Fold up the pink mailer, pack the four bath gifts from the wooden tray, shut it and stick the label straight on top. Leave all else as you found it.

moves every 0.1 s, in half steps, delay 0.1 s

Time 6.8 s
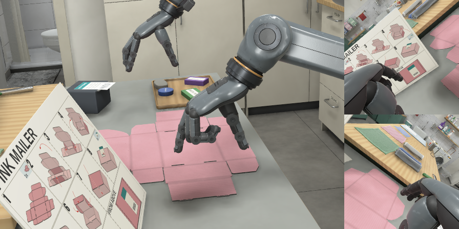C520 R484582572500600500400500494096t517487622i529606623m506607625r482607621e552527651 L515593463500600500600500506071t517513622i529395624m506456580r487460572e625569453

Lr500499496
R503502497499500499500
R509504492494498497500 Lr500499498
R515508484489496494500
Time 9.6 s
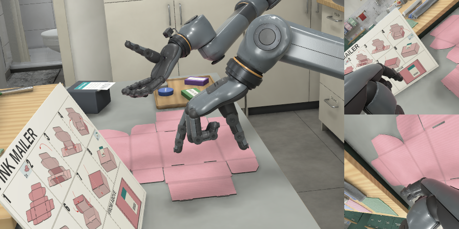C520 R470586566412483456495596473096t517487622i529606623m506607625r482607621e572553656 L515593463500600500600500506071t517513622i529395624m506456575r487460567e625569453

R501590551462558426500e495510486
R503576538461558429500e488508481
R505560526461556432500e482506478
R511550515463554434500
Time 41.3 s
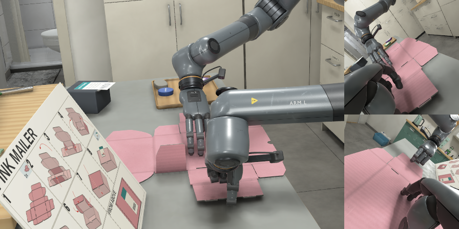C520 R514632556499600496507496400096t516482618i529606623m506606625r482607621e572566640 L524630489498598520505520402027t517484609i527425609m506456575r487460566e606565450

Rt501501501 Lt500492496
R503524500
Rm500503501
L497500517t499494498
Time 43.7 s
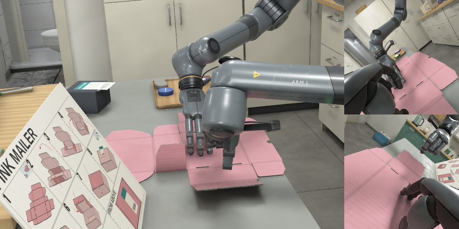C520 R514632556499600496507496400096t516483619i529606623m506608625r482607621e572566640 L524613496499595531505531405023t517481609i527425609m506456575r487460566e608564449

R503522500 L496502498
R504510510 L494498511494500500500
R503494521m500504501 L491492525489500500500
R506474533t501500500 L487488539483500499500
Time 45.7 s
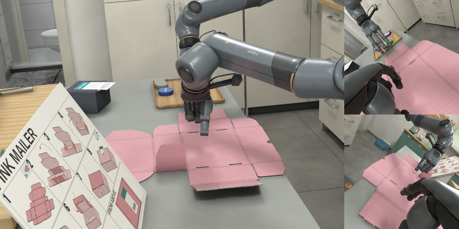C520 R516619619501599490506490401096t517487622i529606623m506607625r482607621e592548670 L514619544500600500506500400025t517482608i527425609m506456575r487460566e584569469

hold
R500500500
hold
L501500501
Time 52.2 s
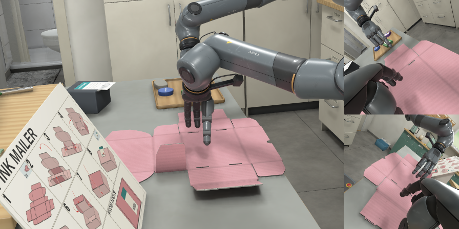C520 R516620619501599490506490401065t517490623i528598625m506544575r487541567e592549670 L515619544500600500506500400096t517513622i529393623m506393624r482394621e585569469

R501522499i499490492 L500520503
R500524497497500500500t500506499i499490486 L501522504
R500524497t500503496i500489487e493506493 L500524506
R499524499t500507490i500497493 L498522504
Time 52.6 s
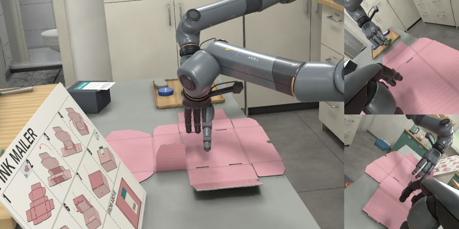C520 R516625619501599488506488401042t517503624i527580614m506544575r487541567e591551668 L515624545500600500506500400096t517513622i529393623m506393624r482394621e585570470

R499524499t500511485i500497497 L500520503
R499524499t500510487i500498499 L501516501
R500520500t500504498i500498498 L501512501
R500518500t500506501i499490497m500500498r500500498 L500512500
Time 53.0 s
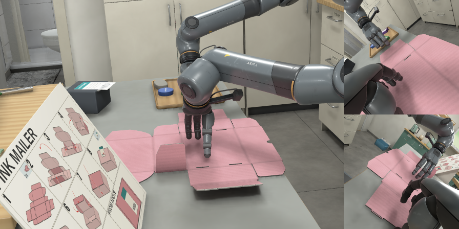C520 R516631618501599488506488401028t517515609i527576609m506544575r487541567e590553666 L514628546500600500506500400096t517513622i529393623m506393624r482394621e585571472

R501516499t500502498i500499500m500500499r500499500 L500510500
R501512499t500504498i500496500m500500499r500500499 L500508500
R500508500t500496498i500504502m500500501r500500501 L501510499
R499508499t500498498i500502500 L501514499
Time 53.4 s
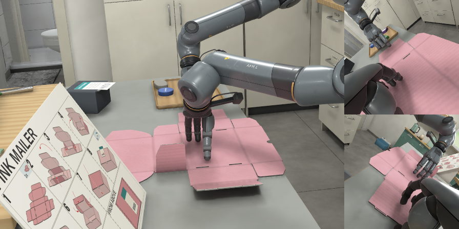C520 R516634618501599489506488401022t517519609i526572608m506544574r487540566e589554665 L514630546499600501506501400096t517513622i529393623m506393624r482394621e585571472

R499508499t500499498i500503500 L501516499
R497508500 L501520499
R497508500t500501500 L501524499m500499501
R497510500 L500526497
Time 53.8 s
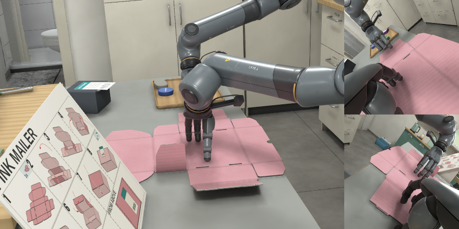C520 R516635618501599489506489401025t517517607i527574609m506544575r487540567e589555664 L514630546499600503506503400096t517513622i529393623m506394623r482394621e586571472

R499510501 L501530499m500498502
R499510501
hold
Lm500497502
hold
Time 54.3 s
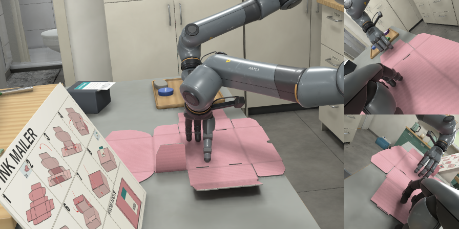C520 R516635618501599489507489401024t517518607i527575609m506544575r487540567e589555663 L514630546498600504506504400096t517514621i529393623m506395624r482394621e586571472

Lt501498500m500496502
Rt500499501
Lm500495501
Lt501497501m500495501
Rt500499502 Lt501495501
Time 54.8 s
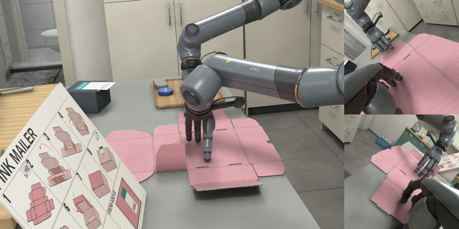C520 R516635618501599489507489401025t517518607i527575609m506544575r487540567e589555664 L514630546498600504506504400096t517513621i529393623m506394624r482394621e586571472

R499510499 Lt501494502
R499510493 Lt501493502m500495501
R498510489 Lt501492502
R498512486t501500501 Lt501492502m500495501
R498510483496500498500 L500530500t501493502
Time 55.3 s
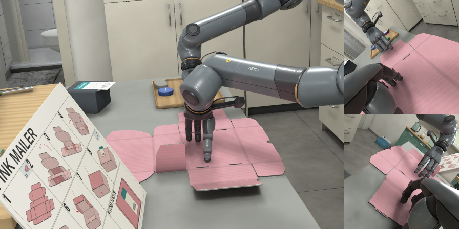C520 R516635617500599490507490401025t517517608i527575609m506544575r487540567e589555663 L514630546498600504506504400096t517512621i529393623m506393625r482394621e586571472

R499510484 Lt501495501m500495501
R499508490 Lt501496501
R499506490494500497500t500502500
R499502493493500498500
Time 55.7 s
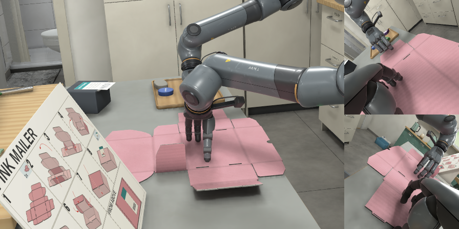C520 R516635615500599489506489401027t517515609i527575609m506544575r487540567e589556663 L514630546498600504506504400096t517511622i529393623m506393625r482394621e586571472

R499498493493500498500t500504499
R497496491493500498500
R497492491492498497500t501506498 Lm500494500
R497490491490498498500
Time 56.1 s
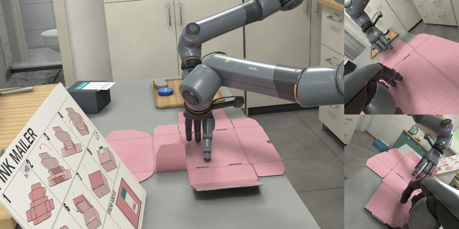C520 R516634614501599485506485401028t517514609i527575609m506544575r487540567e589556663 L514630546498600504506504400096t518511622i529393623m506394625r482394621e586571472

R497492491492500500500t501507497 Lm500493500
R497494491493500498500t501508497
hold
R498502489t501508497 Lt500497500
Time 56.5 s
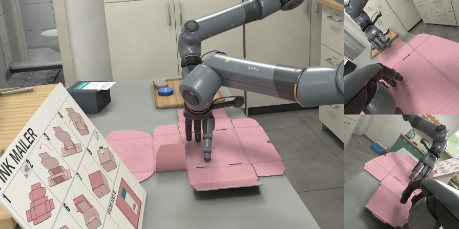C520 R516631615501598481506481402027t517515608i527575609m506544575r487540567e590556664 L514630546498600504506504400096t518511622i529393623m506394625r482394621e586571472

Rt501508497
Rt501508497 Lt500496501m500492500
Rt501508497
Rt501508497 Lm500492499
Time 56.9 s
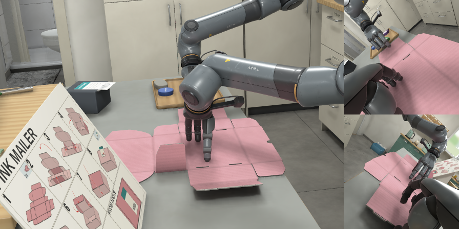C520 R516631615501598481506481402025t517517608i527575609m506544575r487540567e590556664 L514630546498600504506504400096t518511622i529393623m506394625r482394621e586571472

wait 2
Lm500493500
L503530497t499496501m500494500
hold
Lm500495500
hold
Lt499497500m500496501
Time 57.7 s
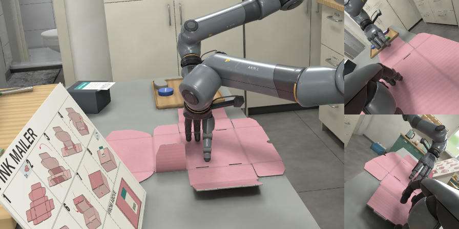C520 R516631615501598481506481402025t517518607i527575609m506544575r487540567e590556664 L514630546498600503506503400096t517511622i529393623m506391624r482394621e586571472

hold
hold
R499496482496498498500 Lt499496501m500497501
R499488479493498498500
R501484477490500498500t500507498 Lm500498501
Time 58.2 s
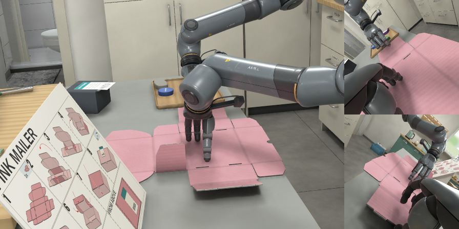C520 R516630615501598480506480402025t518518607i527575609m506544575r487540567e590556664 L514630546498600503506503400096t517511621i529393623m506391624r482394621e586571472

R499484476490500498500
R501484475489498497500
R500486473487498498500 Lm500498501
R498488472487498498500t501506499
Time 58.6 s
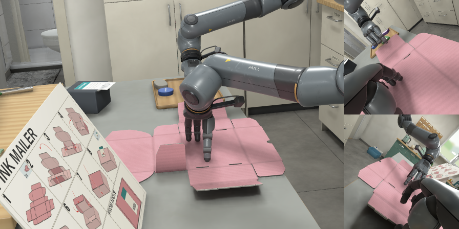C520 R516625613501597474506474404024t517518607i527575609m506544575r487540567e591555665 L514630546498600503507504400096t517511622i529393623m506391624r482394621e586571472

R500490470486498497500 Lm500499501
R501494469487498495500t500505500
R501498469489498497500
R501502469489498497500t500504501 Lm500500502
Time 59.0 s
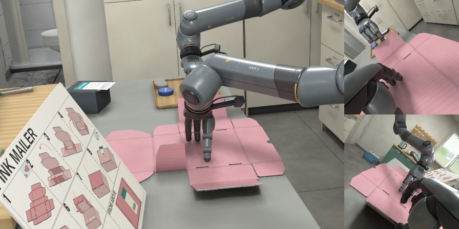C520 R516621610502594467506467406022t517520606i527575609m506544575r487540567e591555664 L514630546498600503507503400096t517511622i529393623m506391624r482394621e586571472

R501506475490500498500t500503502
R499504482496500498500t500501503
R499498490503500497500e498492507 Lm500501502
R489490497510500499500t500498504
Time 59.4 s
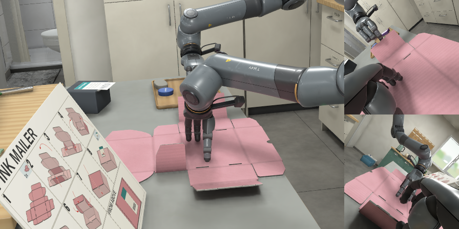C520 R517618606502593464506464407020t517523606i527575609m506544575r487540567e591556664 L514630546498600504507504400096t517511622i529393623m506391625r482394621e586571472

R476486501514500500500t500498503 L501530499m500502501
R451490494514500500500t500497501
R430502483516500499500t500497499 Lm500503501
R416512474517500501500 L501530499
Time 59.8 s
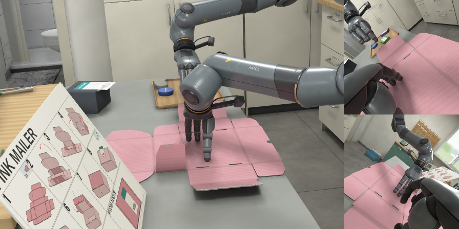C520 R510616605502597474507474404023t517520609i527575609m506544575r487540567e587553665 L514630546498600503507503400096t517511622i529393623m506391624r482394621e586572472

R412518467518500502500 Lm500503502
R428532464514500500500 Lm500503502
R449546463510502502500 Lm500504502
R466546466507502502500
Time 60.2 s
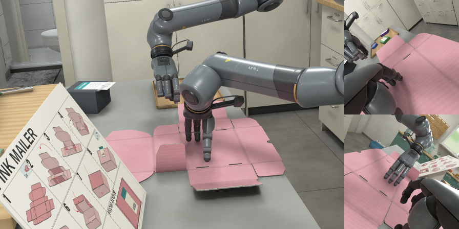C520 R494621598502599486507486401024t517518608i527575609m506544575r487540567e571554653 L514630546498600503506503400096t517511622i529393623m506391624r482394621e586571472

R477536475
R485520487 L503530497
Lm500504502
R496504498 Lm500505503
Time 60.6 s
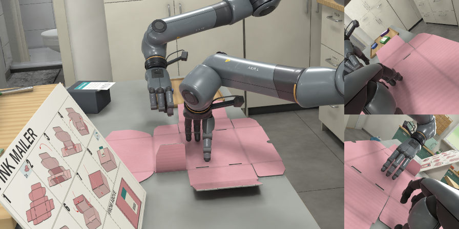C520 R490626594501599488506488401024t517518608i527575609m506544575r487540567e565556645 L514630546498600503506503400096t517511622i529393623m506392624r482394621e586571472

hold
hold
hold
R494506503 Lm500505502
R491508503
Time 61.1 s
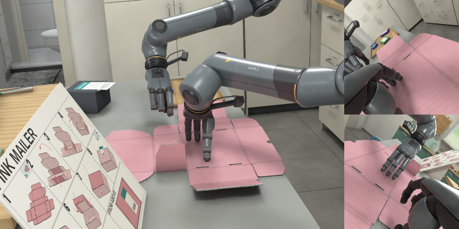C520 R490626594501599488506488401024t517518608i527575609m506544575r487540567e565556645 L514630546498600504506504400096t517511622i529393623m506392625r482394621e586572472

hold
hold
hold
Lm500506502
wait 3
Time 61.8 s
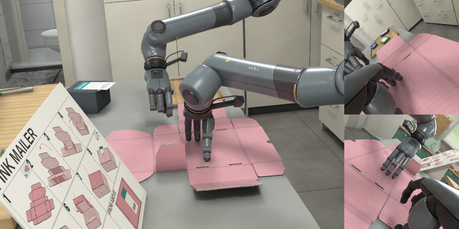C520 R490627594501599488506488401024t517518608i527575609m506544575r487540567e565556644 L514630546498600504506504400096t517511622i529393623m506392625r482394621e586572472

hold
Lm500506503
hold
hold
hold
hold
Lm500506502
hold
Lm500507502
hold
hold
hold
L503530494
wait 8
Lm500508503
hold
hold
hold
R496518501
R494530500 Lt500496501
R494534500
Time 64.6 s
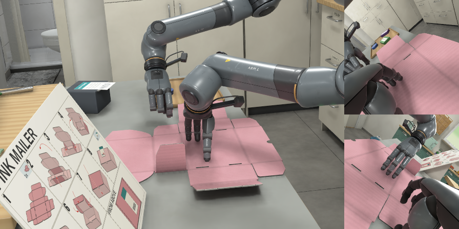C520 R490628594501599488506488401024t517518608i527575609m506544575r487540567e565556644 L514630546498600504506504400096t517511622i529393623m506392625r482394621e586572472

R496534498
R496528498
R496522498
R494518500
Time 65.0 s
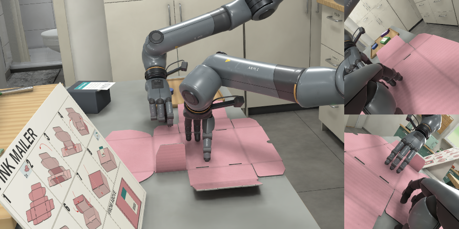C520 R490634593501599488506488401024t517518608i527575609m506544575r487540567e563558640 L514630546498600504506504400096t517512622i529393623m506393625r482394621e586572472

R496518501
R497518500 Lt500497500
hold
Rt499498502 Lm500509502
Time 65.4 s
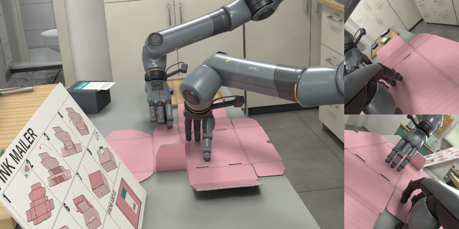C520 R489636594501599489506488401024t518519606i527575609m506544575r487540567e563558639 L514630546498600504506504400096t517511622i529393623m506392625r482394621e586571472

Lt500496501
hold
Rt499498502
Rt499497503
hold
Rt498497503
hold
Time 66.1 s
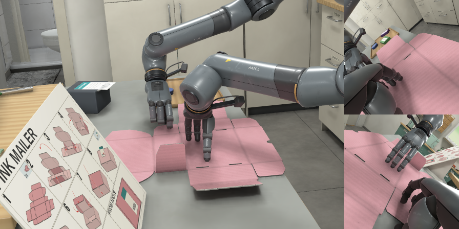C520 R489635593501599489506489401025t518518607i527575609m506544575r487540567e563558639 L514630546498600504507504400096t517512621i529393623m506393624r482394621e586572472

R499516496
R497516491
R499516487t498498503 Lt501496501
R498516483
R499516482t498500502
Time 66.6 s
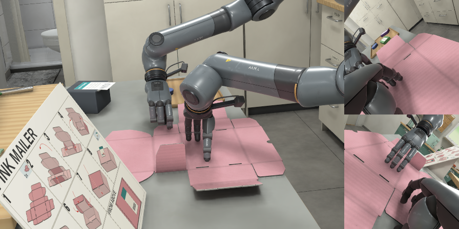C520 R489635592500599489506489401026t518516608i527575609m506544575r487540567e563558639 L514630547498600504507504400096t517512621i529393623m506393624r482394621e586572472

R501516483
R500514486t499501501
R500512489494500497500
R500508492493500498500t500502501 Lm500509503
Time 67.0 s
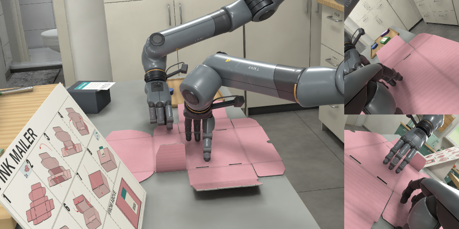C520 R489635590500599489506489401027t516515608i527575609m506544575r487540567e563558638 L514630547498600504506504400096t517512622i529393623m506393624r482394621e586572472

R499504493492498500500t500503501
R499500493490498498500t501504500
R497496491487500498500e497498503
R497492491487500498500t501505499
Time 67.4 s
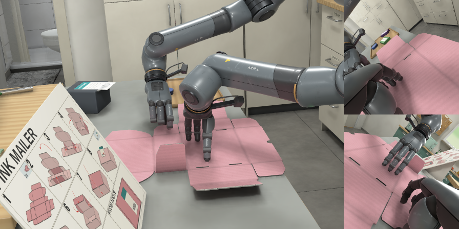C520 R490634589501599485506485401028t516514609i527575609m506544575r487540567e563559638 L514630547498600504506504400096t517512622i529393623m506393625r482394621e586572472

R497490491489500500500t502506498
Rt502507498
R499500490496498498500t502508497
Rt502508497
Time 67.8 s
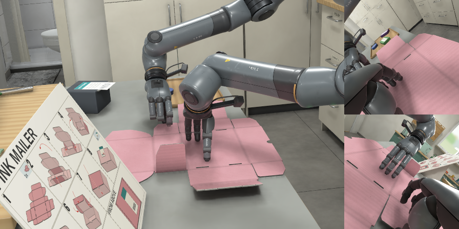C520 R489633589501598479506479402028t516514609i527575609m506544575r487540567e563558640 L514630547498600504506504400096t517512622i529393623m506393625r482394621e586572472

R498502489499500499500t502509497 Lm500508502
Rt503509497
Lt500496501
Rt503509497 Lm500507503
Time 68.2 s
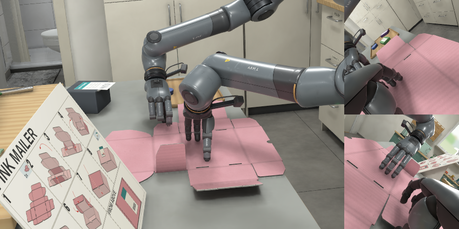C520 R489633590501598479506479403027t516516608i527575609m506544575r487540567e563558639 L514630547498600504506504400096t518512622i529393623m506394624r482394621e586572472

Lm500506503
Lt499496501
hold
hold
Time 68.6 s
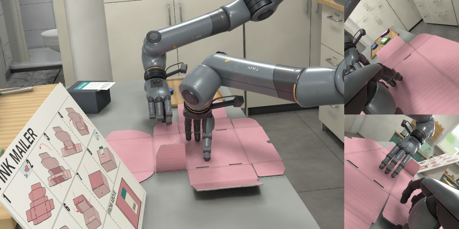C520 R489633590501598479506479402025t517518607i527575609m506544575r487540567e563558639 L514630547498600504506504400096t518512622i529393623m506394625r482394621e586572472

R501494483490498498500 Lm500505502
R502488482482498498500
R502486482479500498500 Lt499496500m500504502
R502486482479500498500
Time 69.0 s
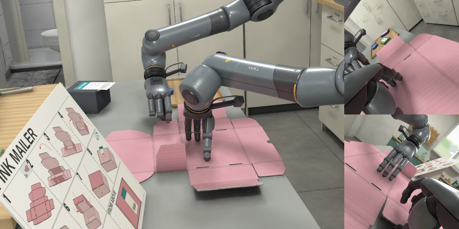C520 R489630590501596471506471404024t517518607i527575609m506544575r487540567e563558639 L514630547498600504506504400096t517512622i529393623m506394625r482394621e586572472

R502488479477498496500
R502490479477498496500 Lt499496501m500503502
R502490476480498496500
R501490475482498498500t503505500
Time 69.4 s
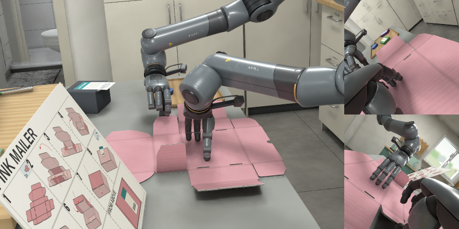C520 R489626588502590457506457410023t517520606i527575609m506544575r487540567e563559638 L514630547498600504506504400096t517511621i529393623m506394625r482394621e586572472

R502492473483498497500t503504501
R502498473486500497500t503503502 Lm500502502
R504500472487500498500t503502502
R504504475490500498500t502501503 Lm500501502
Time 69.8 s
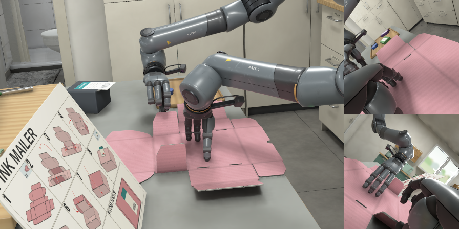C520 R489622585503586449506448414021t518522605i527575609m506544575r487540567e562559637 L514630547498600504506504400096t517510622i529393623m506394625r482394621e586572472

R502504485497500497500t502499504 Lt500497501
R494488508504500499500t500498502
R495490527513500499500t499498501 L502532496m500502502
R496500537517500501500t499498500 Lm500502502
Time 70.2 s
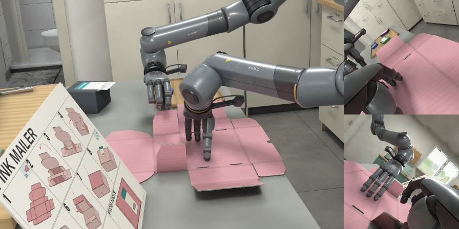C520 R490620584504586449506449414022t520520609i527575609m506544575r487540567e563560637 L514630546498600503506503400096t517509622i529393623m506393625r482394621e586572472

R495522535520500501500t498498500
R492544532520500501500t498498499
R492548529517500501500 Lt500498500
R494542522511500500500 Lm500500501
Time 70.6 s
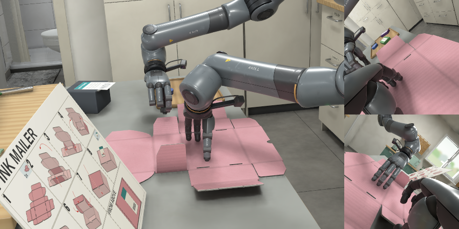C520 R490626592503592462506462408024t518518608i527575609m506544575r487540567e564558640 L514630547498600504506504400096t517510622i529393623m506394625r482394621e586572472

R494524514506500500500
R496510504503500500500 Lt500498500
hold
R494504500
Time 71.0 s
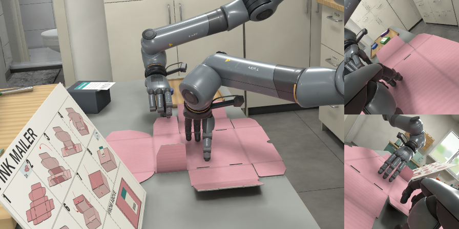C520 R490630595502594466506466406025t517518608i527575609m506544575r487540567e563558639 L514630546498600503506504400096t517510622i529393623m506394625r482394621e586572472

Lm500500501
R496504498 L503532494
hold
R496504501 Lm500500501
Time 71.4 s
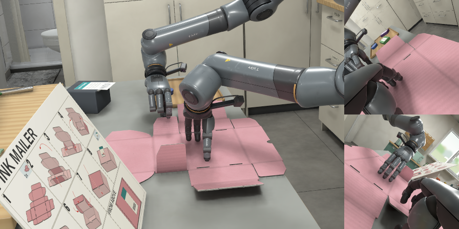C520 R490630594502594466506466406025t517518608i527575609m506544575r487540567e563558639 L514630546498600503506503400096t517510622i529393623m506393624r482394621e586572472

hold
hold
Lm500500502
hold
hold
hold
Lm500499502
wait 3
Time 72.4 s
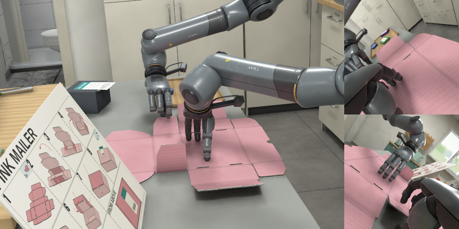C520 R490630595502594466506466406025t517518608i527575609m506544575r487540567e563558639 L514630546498600503506504400096t517509622i529393623m506393625r482394621e586572472

Lm500499501
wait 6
Lm500499500
hold
hold
Lt501499500
hold
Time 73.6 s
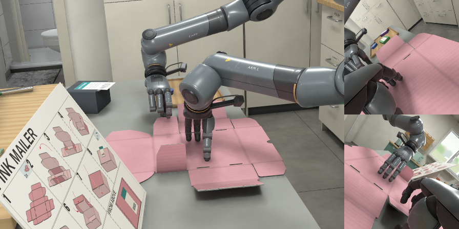C520 R490630595502594466506466406025t517518608i527575609m506544575r487540567e563558639 L514630546498600503506503400096t517509621i529393623m506393624r482394621e586572472

hold
Lt501499501m500500502
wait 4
Lm500499502
hold
hold
Lm500498501
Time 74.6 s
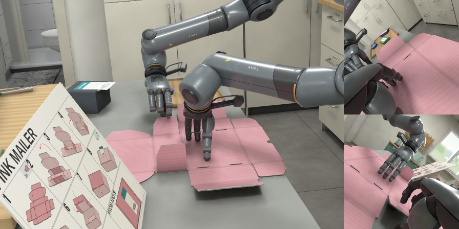C520 R490630595502594466506466406025t517518608i527575609m506544575r487540567e563558639 L514630546498600503506503400096t518509622i529393623m506393625r482394621e586572472

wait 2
R496514496504500499500
R496528490511498500500
R496528484511498500500e493498493
R498516480508500500500e499498499
